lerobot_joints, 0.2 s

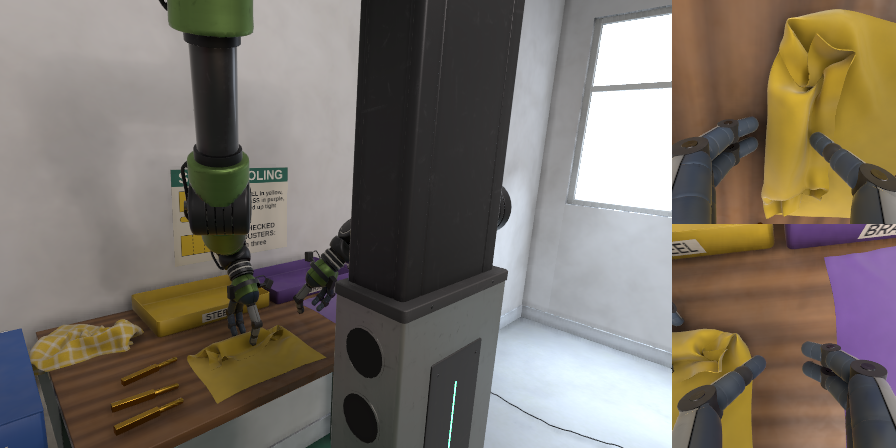R joints 5 -28 104 48 -64 58, 353 -166 907, 42 0 -91, 0 -100 0, 37, tips 0 -27 145, 12 26 147, -12 26 147. L joints -29 15 57 20 -109 29, 391 6 864, -5 0 -100, -100 0 5, 53, tips 0 36 145, 12 -35 146, -12 -34 147. Torso joints 839. Base. Camera -428 457 1344, 73 -66 -21, -66 -75 4
{"right_j1.pos": 5.0, "right_j2.pos": -28.2, "right_j3.pos": 103.5, "right_j4.pos": 48.0, "right_j5.pos": -64.3, "right_j6.pos": 58.0, "right_grip.pos": 29, "right_thumb_x.pos": 0.0, "right_thumb_y.pos": -27.4, "right_thumb_z.pos": 145.3, "right_index_x.pos": 11.5, "right_index_y.pos": 26.2, "right_index_z.pos": 146.5, "right_middle_x.pos": -11.5, "right_middle_y.pos": 26.2, "right_middle_z.pos": 146.6, "left_j1.pos": -28.9, "left_j2.pos": 14.9, "left_j3.pos": 56.7, "left_j4.pos": 20.2, "left_j5.pos": -109.2, "left_j6.pos": 29.4, "left_grip.pos": 42, "left_thumb_x.pos": 0.0, "left_thumb_y.pos": 35.6, "left_thumb_z.pos": 145.3, "left_index_x.pos": 11.5, "left_index_y.pos": -34.6, "left_index_z.pos": 146.2, "left_middle_x.pos": -11.5, "left_middle_y.pos": -34.4, "left_middle_z.pos": 146.5, "t1.pos": 839.0, "forward.pos": 0.0, "left.pos": 0.0, "turn_left.pos": 0.0}

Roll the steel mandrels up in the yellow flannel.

{"right_j1.pos": 5.0, "right_j2.pos": -28.2, "right_j3.pos": 103.6, "right_j4.pos": 48.0, "right_j5.pos": -64.3, "right_j6.pos": 58.0, "right_grip.pos": 29, "right_thumb_x.pos": 0.0, "right_thumb_y.pos": -27.7, "right_thumb_z.pos": 145.3, "right_index_x.pos": 11.5, "right_index_y.pos": 25.9, "right_index_z.pos": 146.5, "right_middle_x.pos": -11.5, "right_middle_y.pos": 27.0, "right_middle_z.pos": 146.6, "left_j1.pos": -28.8, "left_j2.pos": 15.3, "left_j3.pos": 55.1, "left_j4.pos": 20.1, "left_j5.pos": -108.1, "left_j6.pos": 28.9, "left_grip.pos": 42, "left_thumb_x.pos": 0.0, "left_thumb_y.pos": 35.8, "left_thumb_z.pos": 145.3, "left_index_x.pos": 11.5, "left_index_y.pos": -34.8, "left_index_z.pos": 146.3, "left_middle_x.pos": -11.5, "left_middle_y.pos": -34.7, "left_middle_z.pos": 146.5, "t1.pos": 839.0, "forward.pos": 0.2, "left.pos": 0.1, "turn_left.pos": 0.0}
